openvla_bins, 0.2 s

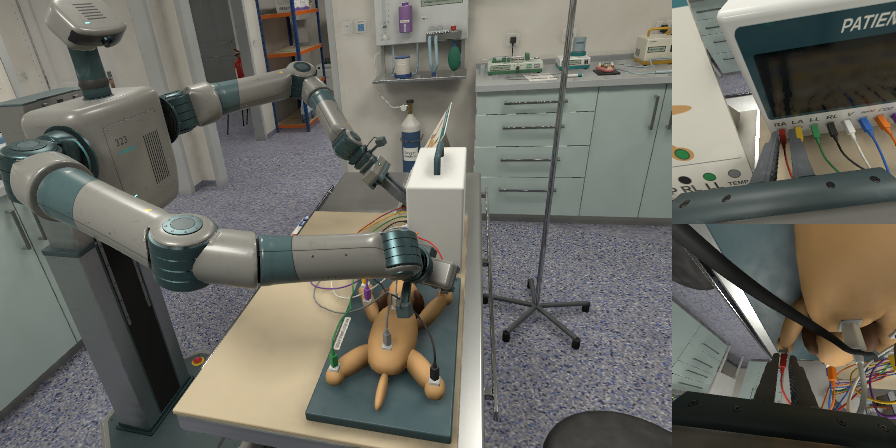R 224 128 952, 47 30 83, -83 -17 53, 18. L 226 -62 1345, 75 65 11, -27 45 -85, 18. Base. Camera 641, -10 -89 -44

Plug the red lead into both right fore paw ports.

124 126 121 128 128 128 36 123 124 128 128 128 128 35 128 128 128
